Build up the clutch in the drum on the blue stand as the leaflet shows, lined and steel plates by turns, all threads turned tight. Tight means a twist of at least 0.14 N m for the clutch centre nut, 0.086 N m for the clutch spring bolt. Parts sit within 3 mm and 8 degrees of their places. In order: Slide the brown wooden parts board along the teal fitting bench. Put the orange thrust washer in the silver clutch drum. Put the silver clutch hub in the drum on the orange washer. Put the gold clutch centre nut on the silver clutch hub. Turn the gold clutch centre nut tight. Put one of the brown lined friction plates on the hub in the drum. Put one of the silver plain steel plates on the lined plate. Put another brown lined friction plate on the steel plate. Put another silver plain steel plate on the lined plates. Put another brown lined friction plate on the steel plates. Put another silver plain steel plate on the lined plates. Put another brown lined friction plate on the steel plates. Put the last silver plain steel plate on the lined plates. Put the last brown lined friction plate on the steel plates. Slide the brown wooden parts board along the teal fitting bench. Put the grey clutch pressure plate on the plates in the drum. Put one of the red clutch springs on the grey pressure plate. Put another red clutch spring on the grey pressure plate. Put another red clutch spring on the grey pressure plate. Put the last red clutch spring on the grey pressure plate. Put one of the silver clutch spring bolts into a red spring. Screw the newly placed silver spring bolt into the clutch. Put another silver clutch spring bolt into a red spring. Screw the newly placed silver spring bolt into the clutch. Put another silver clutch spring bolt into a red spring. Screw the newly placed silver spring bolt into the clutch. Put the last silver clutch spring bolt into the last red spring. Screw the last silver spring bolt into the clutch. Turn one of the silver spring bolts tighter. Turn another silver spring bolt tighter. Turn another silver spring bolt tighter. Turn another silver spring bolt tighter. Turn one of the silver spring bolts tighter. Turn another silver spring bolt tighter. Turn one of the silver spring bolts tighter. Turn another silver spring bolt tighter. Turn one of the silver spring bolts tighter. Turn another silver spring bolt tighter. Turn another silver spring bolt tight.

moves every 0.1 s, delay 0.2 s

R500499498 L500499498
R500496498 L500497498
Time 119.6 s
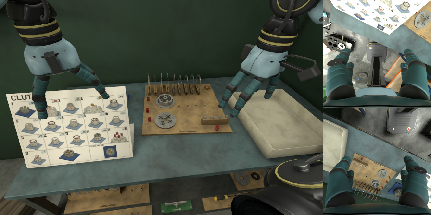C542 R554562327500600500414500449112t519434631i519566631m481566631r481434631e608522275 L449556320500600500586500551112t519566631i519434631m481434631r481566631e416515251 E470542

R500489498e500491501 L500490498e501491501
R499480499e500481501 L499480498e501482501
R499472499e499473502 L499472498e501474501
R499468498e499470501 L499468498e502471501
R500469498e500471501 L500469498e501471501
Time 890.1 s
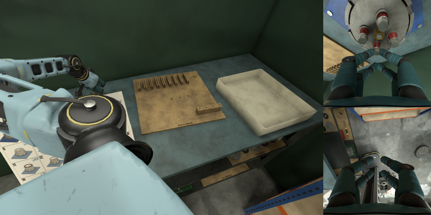C549 R616590227500600500525500403015t519484631i519515631m481516631r481484631e597548153 L421628396515590540406500534007t519511630i519488631m481496630r481506630e408546305 E558549

hold
L501499498500504500500i501535476
L501499498500507500500i501535476
L501499498500507500500i501535476
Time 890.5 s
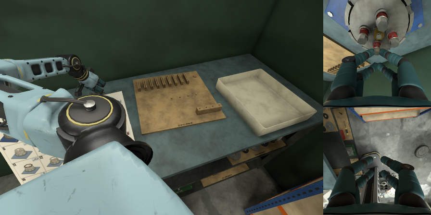C549 R616590227500600500525500403015t519484631i519515631m481516631r481484631e597548153 L421628396515591540406500535007t519511630i519488631m481496630r481506630e408546305 E558549

Li501535476
Li501535476
Li501535476
L500499498500501500500i502535476
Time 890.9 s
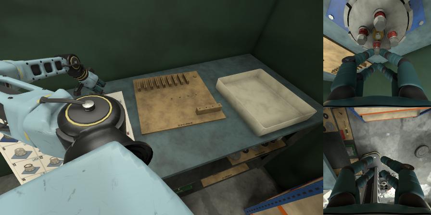C549 R616590227500600500525500403015t519484631i519515631m481516631r481484631e597548153 L422628396517591539409500541007t519511630i519488631m481496630r481506630e408548305 E558549

Li502535476
Li502535476
Li502535476
L500499498500501500500i502535476
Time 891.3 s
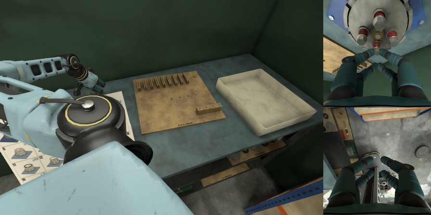C549 R616590227500600500525500403015t519484631i519515631m481516631r481484631e597548153 L422628396518591539409500541007t519511630i519488631m481496630r481506630e408548305 E558549

L501499498500506500500i502535476
L501499498500511500500i502535476
L501499498500511500500i502535476
Li502535476
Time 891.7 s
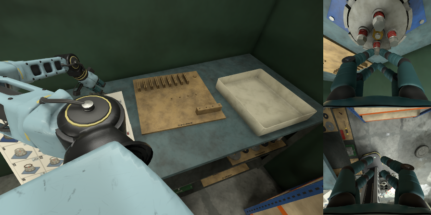C549 R616590227500600500525500403015t519484631i519515631m481516631r481484631e597548153 L422628396519591538411500545007t519511630i519488631m481496630r481506630e408549305 E558549

Li502535476
Li502535476
Li502535476
Li502535476
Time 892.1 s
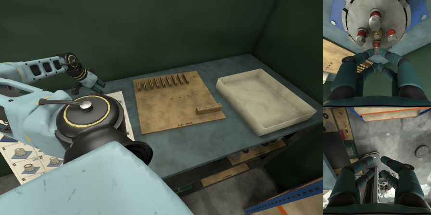C549 R616590227500600500525500403015t519484631i519515631m481516631r481484631e597548153 L422628396522591536414500551007t519511630i519488631m481496630r481506630e408550305 E558549

Lt499476487i502538472m500535472r500465473
Lt499474485i502540469m500537468r500463470
Li502541468r500463469
Li502541468
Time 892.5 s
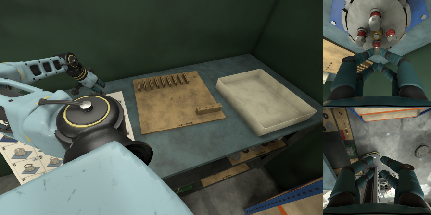C549 R616590227500600500525500403015t519484631i519515631m481516631r481484631e597548153 L422628396522591536414500551006t519511630i519488631m481497630r481506630e408550305 E558549

L500499498500501500500i502541468
L500499498500504500500i502541467m500538467r500463469e499507498
L500499498500506500500i502541467
Li502540468
Li502541468
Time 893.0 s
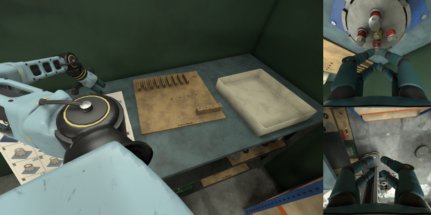C549 R616590227500600500525500403015t519484631i519515631m481516631r481484631e597548153 L422629396522591536415500552006t519511630i519488631m481497630r481506630e408551304 E558549

L500499498i502541468
Li502541468
Li502541467
Li503541467
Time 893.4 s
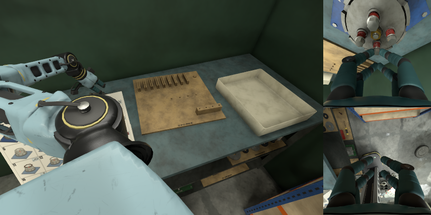C549 R616590227500600500525500403015t519484631i519515631m481516631r481484631e597548153 L422629396523591535416500555006t519511630i519488631m481497630r481506630e408552304 E558549

L500499498500502500500i503541467
L500499498500505500500i503541467
L500499498501508500500i503541467
Li503541467
L500499498501505500500i503541467
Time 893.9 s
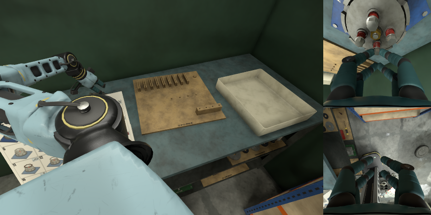C549 R616590227500600500525500403015t519484631i519515631m481516631r481484631e597548153 L422629396525591534418500558006t519511630i519488631m481497630r481506630e408553305 E558549

Li503541467
Li503541467
Li503541467
Li503541467
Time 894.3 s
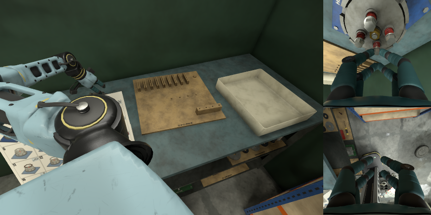C549 R616590227500600500525500403015t519484631i519515631m481516631r481484631e597548153 L422629396526590534421500561006t519511630i519488631m481497630r481506630e408553304 E558549

Lt499480490i502533478m500531478r500470479
Lt500493497i501513494m500512494r500489494
L500498498t500501500i500499500m500499500r500501500
Lt500503500i500497500m500497500r500503500
Lt500505500i500495500m500495500r500504500
Lt499508500i500493500m500488500r500509500
L500497499t499508500r500509500
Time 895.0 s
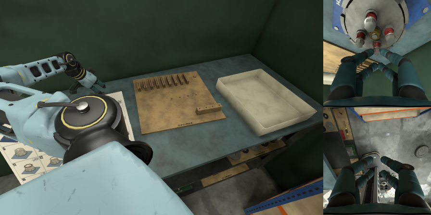C549 R616590227500600500525500403015t519484631i519515631m481516631r481484631e597548154 L422628395526590534421500561013t520514630i519485631m481493631r481509631e408553304 E558549

L500490498499501500500t499502500i500498500m500491500
L501483496499503501500i500501500m500495500
L504482488499511501500
L507486480500520501500t500499501
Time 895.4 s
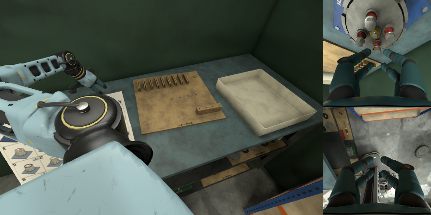C549 R616590227500600500525500403015t519484631i519515631m481516631r481484631e597548153 L422626395526591533421500562023t519519630i519480631m481483631r481517631e407552304 E558549

L509495473500527500500
L509503472500529499500
L507512478500523499500e499514494
Re500501500 L504517486
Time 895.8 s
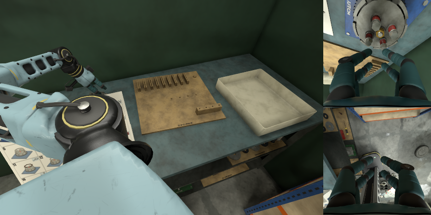C549 R616590227500600500525500403015t519484631i519515631m481516631r481484631e597548154 L425624389532591526438500578021t519518631i519481631m481482631r481518631e406552301 E558549

L502515493e500509500
Le500506500
L501503498500501500500
hold
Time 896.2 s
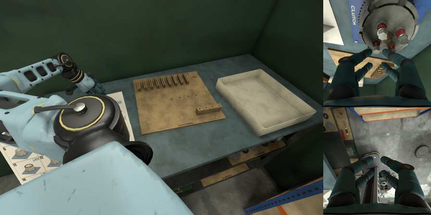C549 R616590227500600500525500403015t519484631i519515631m481516631r481484631e597548154 L426628385536591522448500585021t519518631i519481631m481482631r481518631e406555300 E558549

L500500499
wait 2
L500499499500501500500
L500499498500503500500t500494500i500505500m500505500r500496501
hold
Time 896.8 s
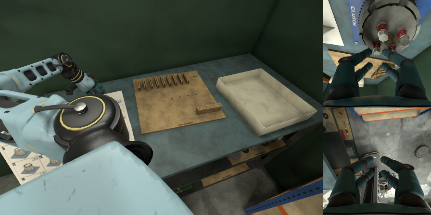C549 R616589227500600500525500403015t519484631i519515631m481516631r481484631e597548154 L426628385536591522449500586021t519518631i519481631m481482631r481518631e406555300 E558549

Lt500494500i500505500m500505500
Lt500498500i500505500m500505500r500495500
Lt500495498i500506498m500506498r500494498
Lt500493497i500508497m500507497r500492497
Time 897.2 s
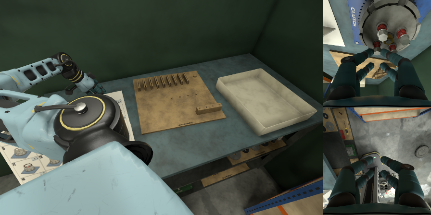C549 R616589227500600500525500403015t519484631i519515631m481516631r481484631e597548154 L426628385537591521451500587011t519514632i519486631m481487631r481514631e406555300 E558549

Lt500491497i500510496m500508497r500491496
Lt500491497i500510496m500507497r500492497
Lt500491497i500512496m500506498
Lt500490496i500513494m500506497r500494497
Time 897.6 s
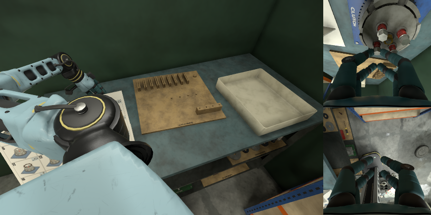C549 R616589227500600500525500403015t519484631i519515631m481516631r481484631e597548154 L426628385537591521451500587008t519512631i519488631m481494629r481506629e406555300 E558549

Li500514494m500508497r500493497
Lt500489495i500515493m500509496r500491496
Lt500488495i500516493
Li500517492m500510495r500490495
L500499499500501500500
L500499498500506500500
L500499498500512500500
L500499497500517500500
L500500497500519500500
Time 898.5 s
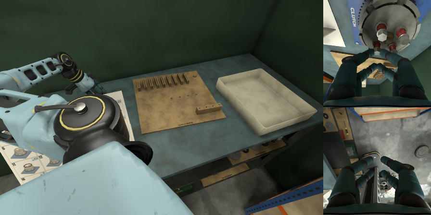C549 R616589227500600500525500403015t519484631i519515631m481516631r481484631e597548154 L426628385538591519455500589008t519512631i519488631m481494629r481506629e407556301 E558549

L500500497500514500500
L500499498500509500500
Lt500486494i500521490m500513493r500486493
Lt499483492i500524487m500517490r500483490
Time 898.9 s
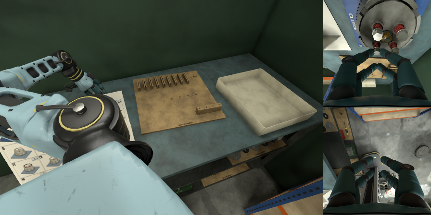C549 R616590227500600500525500403015t519484631i519515631m481516631r481484631e597548154 L426628384540591512470500596008t519511631i519488631m481494629r481506629e407557304 E558549

Lt499481491i500528484m500520488r500480488
Lt499480490i500530482m500522486r500478486
Lt499484493i500524487m500517490r500483490
Lt500495498i500509497m500506497r500494497
Lt500501500i500499500m500499500r500501500
Lt500503500i500497500m500497500r500503500
Lt500505500i500495500m500495500r500505500
Lt499506500i500494499m500492501r500508501
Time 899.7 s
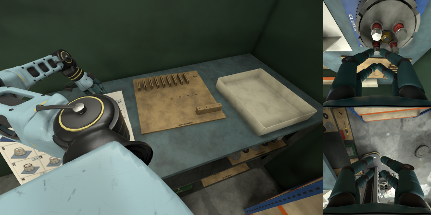C549 R616589227500600500525500403015t519484631i519515631m481516631r481484631e597548154 L427628384540591512471500596010t519512631i519486631m481493629r481507629e407557304 E558549

L500497499t499506500i500496500m500491502r500509502
L499488499501501501500t499503500i500498500
L498479499501505502500m500495501r500505501
L496478499502514505500t500499500m500497501r500503501
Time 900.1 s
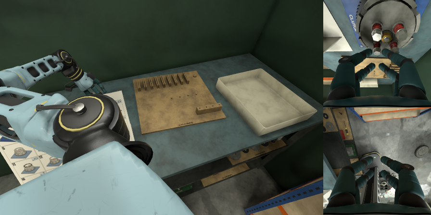C549 R616589227500600500525500403015t519484631i519515631m481516631r481484631e597548154 L427627384540591512472500596022t519519631i519481631m481486630r481514630e407556304 E558549

L493483500503524508500
L492490501503531510500
Re500500499 L491496502503535511500e506497517
L490499501502537510500
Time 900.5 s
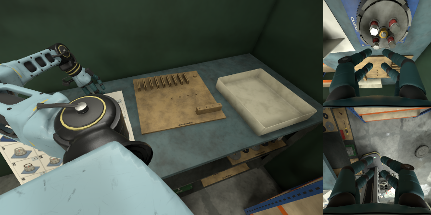C549 R616589227500600500525500403015t519484631i519515631m481516631r481484631e597548154 L425622384537593508487497599021t518519631i519481631m481482631r481518631e408553306 E558549

L490500501502538509500
L490500501501538508500
L490500501500538508500
L490500501499538507500
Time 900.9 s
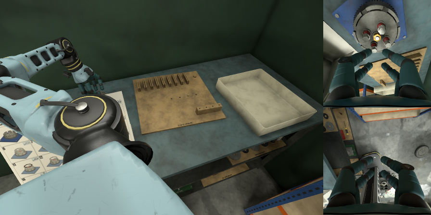C549 R616590227501600500525500403015t519484631i519515631m481516631r481484631e597549154 L422622385528596498526495596021t518518631i519481631m481482631r481518631e410553312 E558549

L490500501498539506500
L490501501497539505500e511500520
L490501500496539504500e511501520
L490501500495539503500e512501520
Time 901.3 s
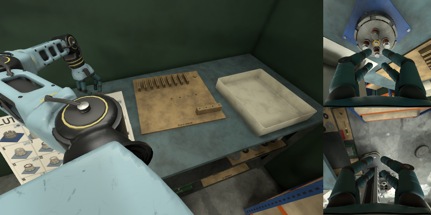C549 R616590227500600500525500403015t519484631i519515631m481516631r481484631e597549154 L419622385518597487563499578021t518518631i519481631m481482631r481518631e414552318 E558549

L490500500494538502500e513500520
L490500501493538501500e515500522
L490500501492538499500e516501521
L490500501491538498500e517501521
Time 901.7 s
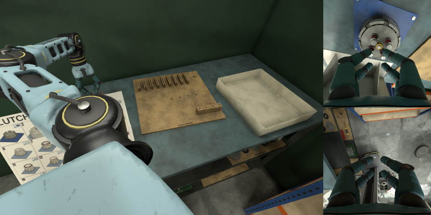C549 R616590227500600500525500403015t519484631i519515631m481516631r481484631e597549154 L415623385508597476589504546021t518518631i519481631m481482631r481518631e418552325 E558549

L490501501490538497500e519502521
L490501501490537497500e521503521
L490503500489535496500e522505521
L492510500492527497500
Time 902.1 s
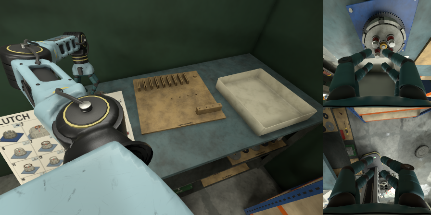C549 R616590227500600500525500403015t519484631i519515631m481516631r481484631e597548154 L412623386498594466600504506021t518518631i519481631m481482631r481518631e423552331 E558549

L495517500494518498500
L497515499
L499509499
L499503499
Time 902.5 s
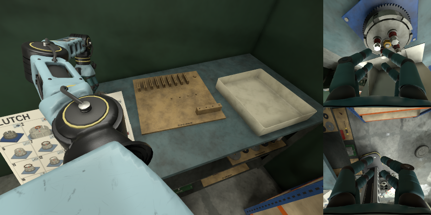C549 R615590226500600500525500403015t519484631i519515631m481516631r481484631e597549153 L410627386491591459598500478021t518518631i519481631m481482631r481518631e429555336 E558549

hold
hold
hold
L500499499501501500500
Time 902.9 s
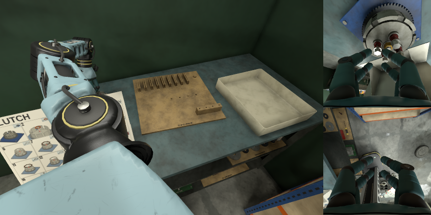C549 R615590226500600500525500403015t519484631i519515631m481516631r481484631e597549153 L409628386490590459597500476021t518518631i519481631m481482631r481518631e429555337 E558549

Lt500495500i500505500m500505500r500495500
L500499499500502500500
L500499499500501500500t500495500i500505500r500495500
Lt500495500i500505500m500505500r500495500
Lt500499500i500502500m500501500r500499500
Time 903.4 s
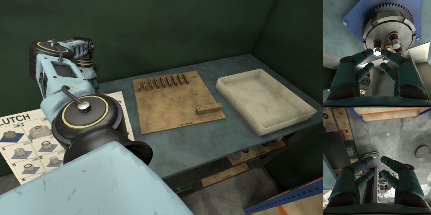C549 R615590226500600500525500403015t519484631i519515631m481516631r481484631e597549153 L410628386489591459597500475013t518514631i519485631m481486631r481514631e429555337 E558549

Lt500493497i500510496m500510496r500490496
Lt500486493i500521489m500520490r500480490
Lt500482491i500527485m500525486r500475486
Lt500482490i500527484m500521486r500479486
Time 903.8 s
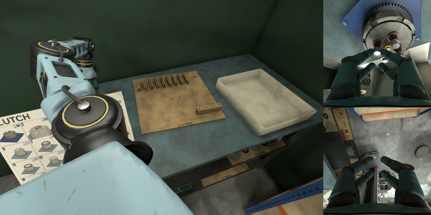C549 R615590227500600500525500403015t519484631i519515631m481516631r481484631e597549153 L410628386489591459597500475008t518512631i519488631m481494629r481506629e429555337 E558549

Lt500483491i500525486m500519488r500481488
Lt500485492i500523487m500517489r500483489
Lt500484492i500525485m500519488r500481488
Lt500485493i500524487m500517490r500483490
Lt500490496i500515493m500509495r500491495
Lt500491497i500513494m500508496r500492496
hold
L500499499500501500500i500514494
L499499499500504500500
L499499499500509500500
L499499499500512500500
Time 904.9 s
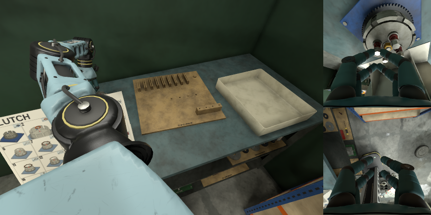C549 R615590226500600500525500403015t519484631i519515631m481516631r481484631e597549153 L410628386489591459597500474008t518512630i519488630m481494628r481506628e429555337 E558549

L498499499500514500500
L498499499500515500500
L498499499500514500500
L499499499501511500500
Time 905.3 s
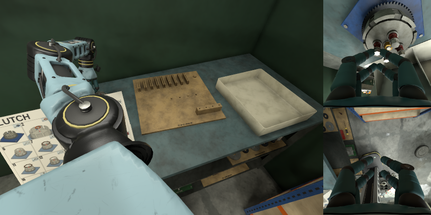C549 R615590226500600500525500403015t519484631i519515631m481516631r481484631e597549153 L409628386484590461593500463008t519512630i519488630m481494628r481506628e428554336 E558549

Lt500490495i500517492m500510495r500490495
Lt500491496i500515493m500508496r500491496
Lt499489495i500519491m500512494r500488494
Lt499486494i500522488m500515491r500485491
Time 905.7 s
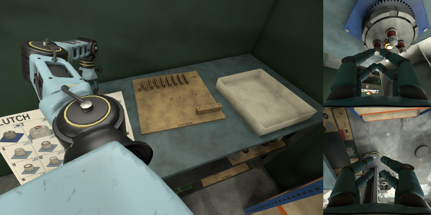C549 R615590226500600500525500403015t519484631i519515631m481516631r481484631e597549153 L409628386480591463588500452008t519512630i519488631m481494628r481506628e426553334 E558549

Lt499484493i500525486m500518489r500481489
Lt499481490i500530481m500523485r500477485
L499499499500504500500t499479489i500533479m500525483r500475483
L499499500500507500500
L499499500500507500500
hold
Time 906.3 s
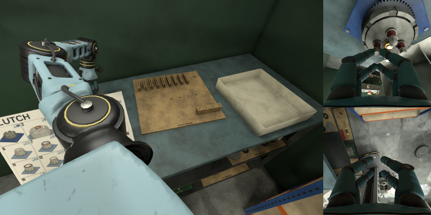C549 R615590227500600500525500403015t519484631i519515631m481516631r481484631e597549153 L409628386479591463587501451007t519511630i519488630m481495628r481505628e426553334 E558549

hold
hold
hold
L499498499t500489495i500518491m500513492r500487492
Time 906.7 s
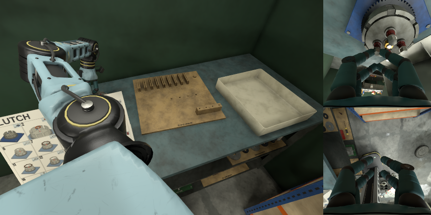C549 R615590227500600500525500403015t519484631i519515631m481516631r481484631e597549154 L409628386477591464585500447008t519512630i519488631m481495628r481505628e426553334 E558549

Lt500499500i500499500m500501500r500501500
Lt500502500i500498500m500498500r500502500
Lt499504500i500496500m500496500r500504500
Lm500496500
L500497498t500502500
L501487496500497499500t500501500
L502478494501493499500i500499500m500497501r500503501
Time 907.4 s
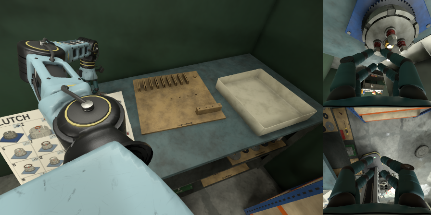C549 R615590226500600500525500403015t519484631i519515631m481516631r481484631e597549153 L408628386477591464584500446015t519516630i519484631m481491628r481509628e425553334 E558549

L505479487501482499500t500501501i500498500m500495502r500506502e488497489
L507487481501472499500t500502501m500493502r500507502e487500486
L509496476500464500500m500494502r500506502e487502485
L510502475499462500500r500504501e489504487
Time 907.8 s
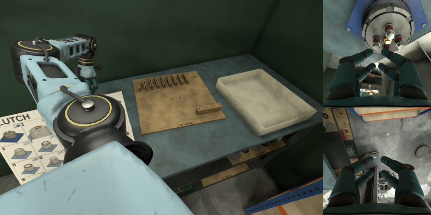C549 R615590226500600500525500403015t519484631i519515631m481516631r481484631e597549153 L409623384481591463589500455018t519517630i519483631m481487629r481512629e422551330 E558549

L508512479498469500500m500497501r500503501
L505519485498478500500
L503517491
hold
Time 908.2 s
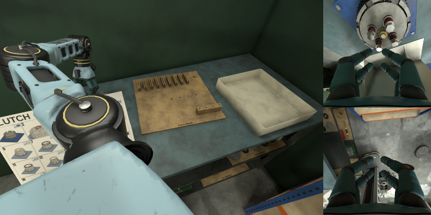C549 R616590227500600500525500403015t519484631i519515631m481516631r481484631e597549154 L413625378496591459600500490020t519518631i519482631m481483631r481517631e420553327 E558549

hold
L500501498
hold
hold
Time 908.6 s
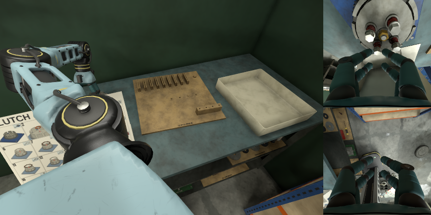C549 R616590227500600500525500403015t519484631i519515631m481516631r481484631e597549154 L413628376499590457600500497020t519518631i519482631m481482631r481518631e420554327 E558549

hold
Lt500495500i500504500m500505500r500496500
hold
Li500504500r500496500
Lt500495500i500504500m500505500r500496500
Lt500501500i500504500m500504500r500496500
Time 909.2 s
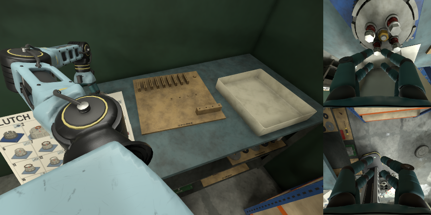C549 R616590227500600500525500403015t519484631i519515631m481516631r481484631e597549153 L413629376499590457600500497013t519514631i519485631m481485631r481515631e420554327 E558549

Lt500499500i500502500m500501500r500498500
Lt500491496i500513495m500512495r500488495
Lt500482491i500524487m500523487r500477487
Lt500476487i500532480m500530480r500470480
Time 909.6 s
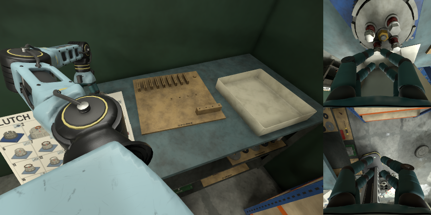C549 R615590227500600500525500403015t519484631i519515631m481516631r481484631e597549153 L413628376499591458600500497011t519514631i519486631m481489631r481512631e420554327 E558549

Li500532479
Lt500482492i500525486m500519489r500481489
Lt500488496i500517492m500511495r500490495
Lt499490496i500515493m500509496r500491496
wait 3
L499499499501501500500
L499499499501506500500
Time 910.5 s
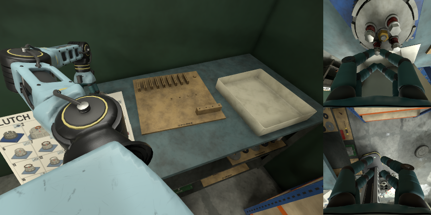C549 R615590227500600500525500403015t519484631i519515631m481516631r481484631e597549153 L413629376499590457600500497007t518512631i519488630m481495629r481506628e420554327 E558549

L498499499500513500500
L498499499500518500500
L497499499500521500500
L497499499500522500500
